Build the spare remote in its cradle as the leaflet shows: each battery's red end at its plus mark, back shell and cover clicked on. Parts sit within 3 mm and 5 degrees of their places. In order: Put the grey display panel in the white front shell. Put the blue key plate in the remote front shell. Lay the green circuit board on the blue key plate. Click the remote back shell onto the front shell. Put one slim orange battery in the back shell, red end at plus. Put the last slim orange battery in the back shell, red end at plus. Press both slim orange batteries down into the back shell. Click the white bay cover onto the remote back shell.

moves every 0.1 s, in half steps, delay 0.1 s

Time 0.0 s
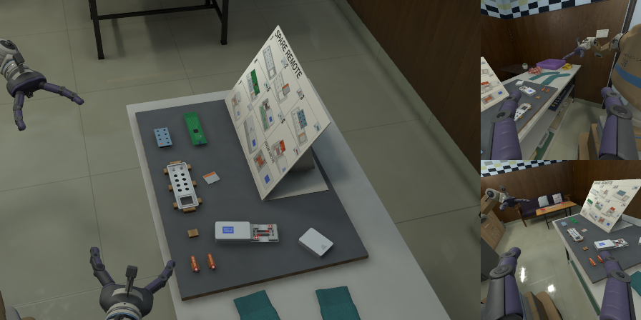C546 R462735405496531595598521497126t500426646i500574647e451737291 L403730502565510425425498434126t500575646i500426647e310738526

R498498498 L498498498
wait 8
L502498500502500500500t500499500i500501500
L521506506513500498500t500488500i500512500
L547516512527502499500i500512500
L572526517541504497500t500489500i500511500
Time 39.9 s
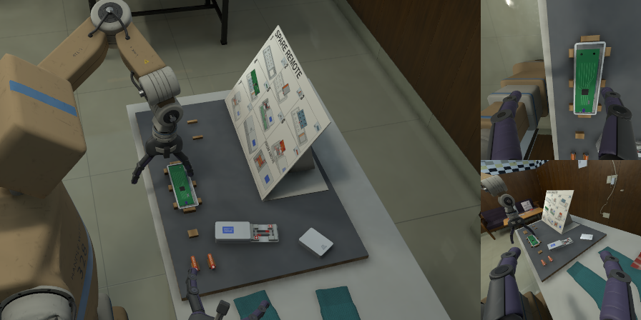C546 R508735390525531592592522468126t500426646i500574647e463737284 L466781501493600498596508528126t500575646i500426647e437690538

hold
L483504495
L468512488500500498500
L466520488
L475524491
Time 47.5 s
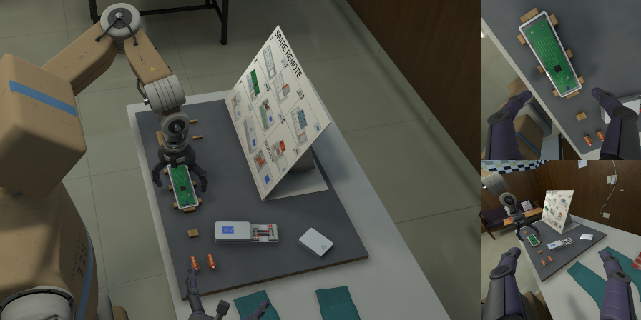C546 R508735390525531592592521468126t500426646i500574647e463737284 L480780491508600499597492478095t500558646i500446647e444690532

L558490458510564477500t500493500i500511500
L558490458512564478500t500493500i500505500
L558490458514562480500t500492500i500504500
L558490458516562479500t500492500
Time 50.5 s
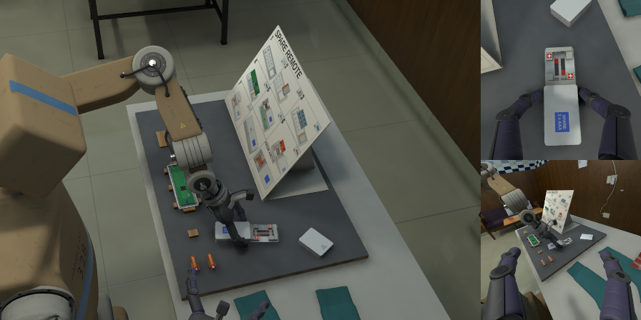C546 R508735390525531592592522468126t500426646i500574647e463737284 L519791466547588501502500400058t500538646i500463647e464697504

Lt500495500i500505500
Lt500495500i500505500
Lt500499500i500502500
Lt500486497i500521495
Lt500472490i500540484
Lt500463484i500551473
Li500550474
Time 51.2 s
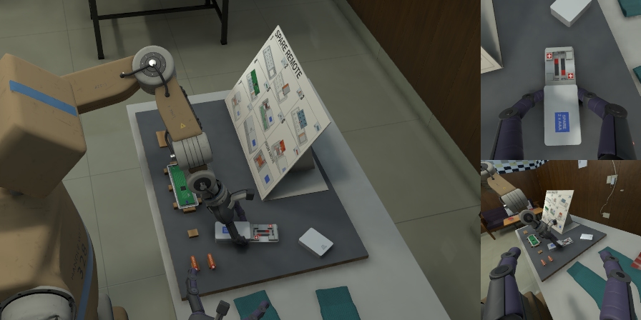C546 R508735390525531592592522468126t500426646i500574647e463737284 L519791466547588501502500400048t500533646i500468646e464697504

Lt500463485i500552473
Lt500464485
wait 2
L491464506498490502500
L480434511495480505500
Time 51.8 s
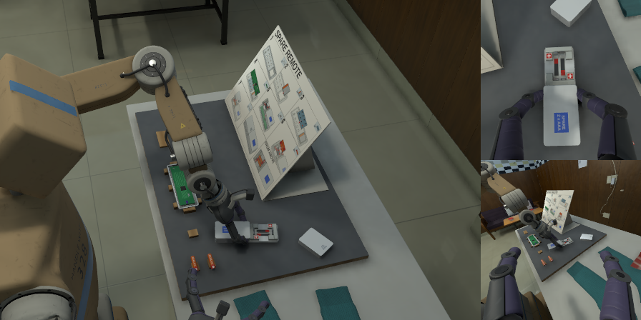C546 R508735390525531592592522468126t500426646i500574647e463737284 L519791466547588501502500400047t500531645i500468646e464697504

L460428519492460511500
L446446527491444517500
L439462534493434517500
L437476533493432515500e494476487
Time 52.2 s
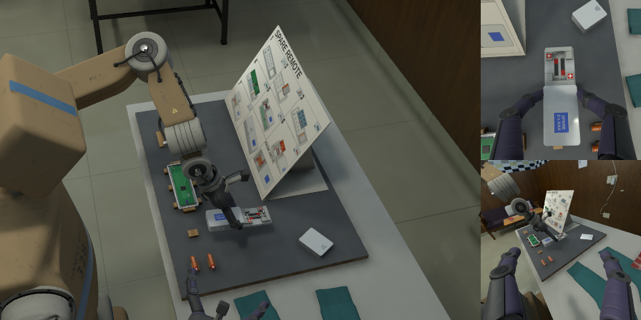C546 R508735390525531592592522468126t500426646i500574647e463737284 L512779470540591508528496404047t500531645i500468646e461688505

L437484533496430513500e494468479
L437490533498430512500e493466470
L437494533502430511500e495472471
L435500533504430509500e499480473
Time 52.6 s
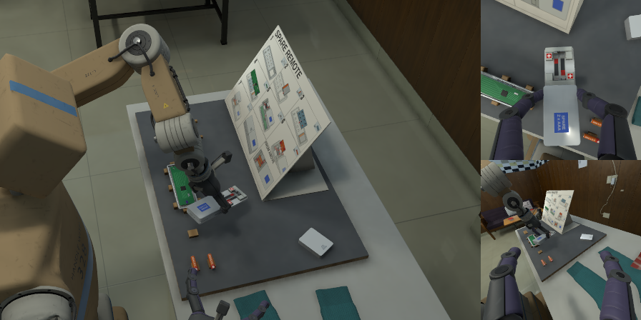C546 R508735390525531592592522468126t500426646i500574647e463737284 L500776477525595520570497428047t500531645i500468646e460682502

L437502533507430507500e500486476
L439502534509430504500e501488474
L437504533512430502500e501490474
L439508532514434501500e506502481
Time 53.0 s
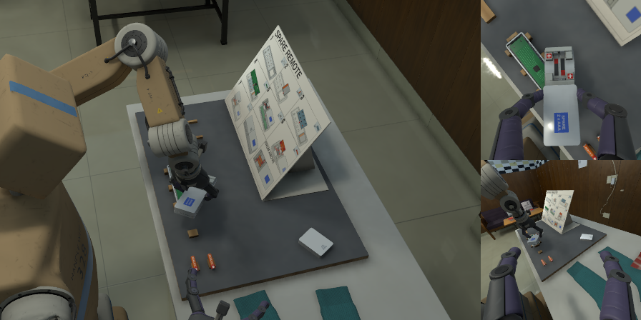C546 R508735390525531592592522468126t500426646i500574647e463737284 L487776484508594533596502471047t500531645i500468646e459678498

L441512532516438499500e508506479
L448516529516446499500e510510479
L462516522513458498500e511514486
L473518513509472497500
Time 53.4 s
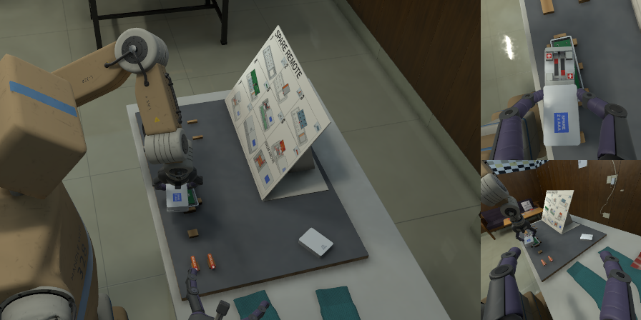C546 R508735390525531592592521468126t500426646i500574647e463737284 L475779491492590543599502515047t500531645i500468646e460678494

L487512506504488499500
L493504503
hold
hold
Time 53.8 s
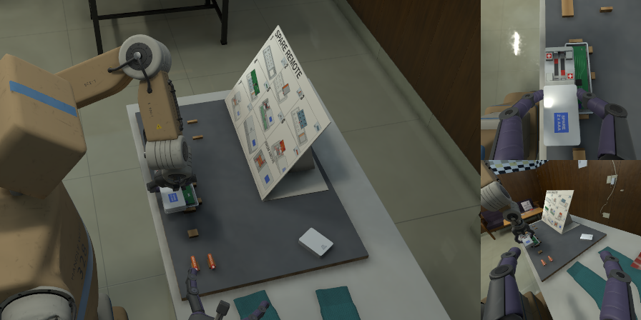C546 R508735390525531592592522468126t500426646i500574647e463737284 L472782492487588545596500528047t500531645i500468646e461681493

L498498500500500500500
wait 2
L498498502
L499498504
L509500516
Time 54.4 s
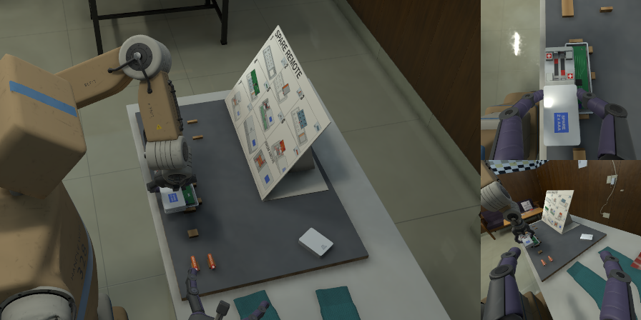C546 R508735390525531592592522468126t500426646i500574647e463737284 L472782492487588545596500528047t500531645i500468646e461681493

L519502530
L524504537
L524508537
L521514532
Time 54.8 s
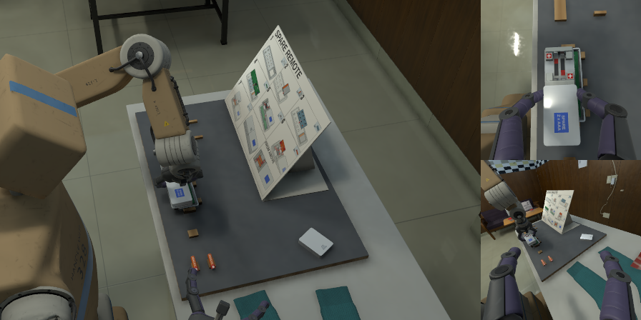C546 R508735390525531592592522468126t500426646i500574647e463737284 L476783498487588545596500528047t500531645i500468646e461682496

L516520525500500500500
L509522516
L503520509
L498510502
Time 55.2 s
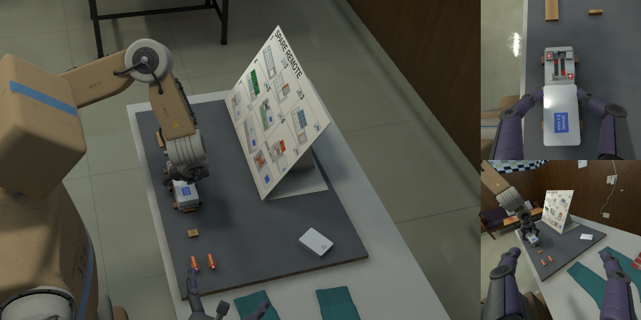C546 R508735390525531592592522468126t500426646i500574647e463737284 L480787502486588545596501528047t500531645i500468646e463686498

L496502499
hold
L498498502
L498500502
L498504502
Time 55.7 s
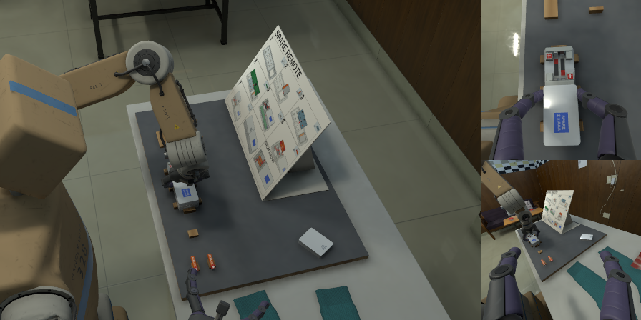C546 R508735390525531592592522468126t500426646i500574647e463737284 L479788502486588545596500528047t500531645i500468646e463687497

L498506502
L498510502
L498516502
L498520502
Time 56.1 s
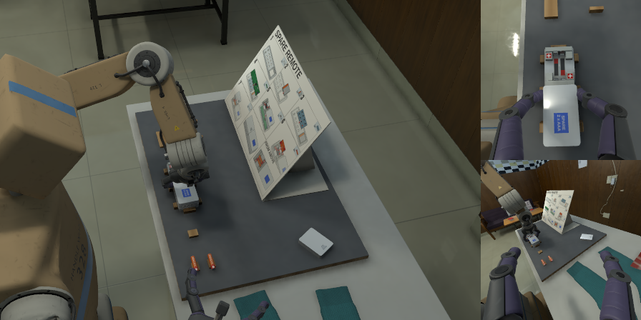C546 R508735389525531592592521468126t500426646i500574647e463737284 L480789502487588545596500528047t500531645i500468646e463687497

L498520502
hold
hold
L496512501t500479494i500532490
L496506501t500498500i500504500
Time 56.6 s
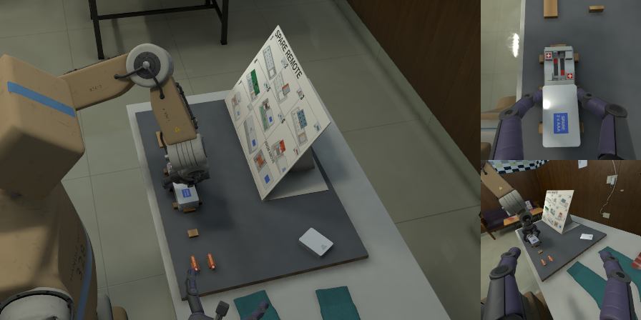C546 R508735389525531592592522468126t500426646i500574647e464737284 L480789503486588546596500528047t500530645i500467646e464688497

L496502501t500502500i500499500
L496500501t500504500i500497500
L496494501t500506500i500495500
L496486499t500507500i500495500
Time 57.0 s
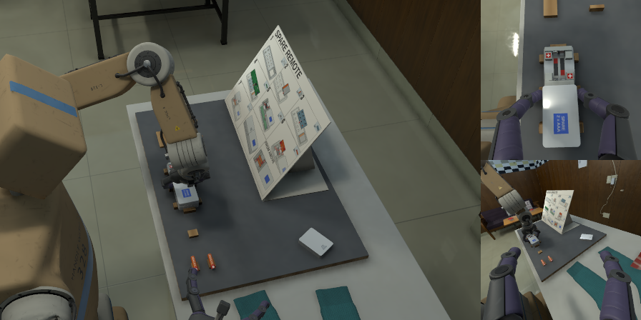C546 R508735390525531592592521468126t500426646i500574647e463737284 L480789503486588545596501528053t500534645i500464646e463688498

L498478500t500505501i500497501
L498472502t500502501i500499500
L498480502
L498492502
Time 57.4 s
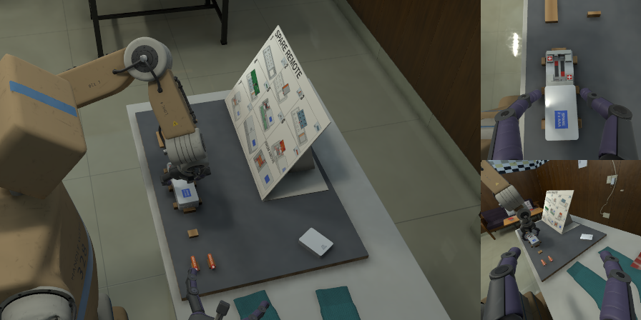C546 R508735390525531592592522468126t500426646i500574647e463737284 L480785502487588545596500528063t500540646i500461647e462685498

hold
L498498502
L498494502t500494500i500506500
L497470495497492495500t500488500i500512500
L498448489492480488500t500488500i500512500
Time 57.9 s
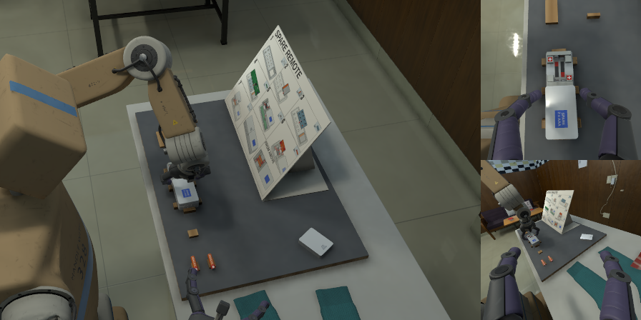C546 R508735390525531592592522468126t500426646i500574647e463737284 L480785503487588545596500528060t500538646i500462646e462684498

L500446480487464479500t500488500i500512500
L501458474482452474500t500488500i500512500e471470535
L501470470480446474500t500497499i500505499
L503480470478444476500t500486495i500521493
